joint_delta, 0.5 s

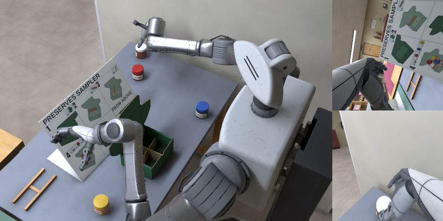R joints 42 44 -38 55 17 -57 110, 813 -559 110, 45 12 -88, 26 -97 0, 46, tips 12 8 134, 16 94 136, 7 47 80, -11 43 71. L joints 23 13 -34 119 -29 -97 7, 603 199 232, 30 58 -76, -95 24 -19, 104, tips 8 16 130, 25 -119 131, 6 -119 132, -11 -120 128. Torso joints 771. Base. Camera -71 706 1354, 33 -56 -76, -86 -51 0

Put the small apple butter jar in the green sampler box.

R506486495466495522500501t500500500i500500500m500500500r500500500 L500500500499501500500500t500499500i500499500 B500500500
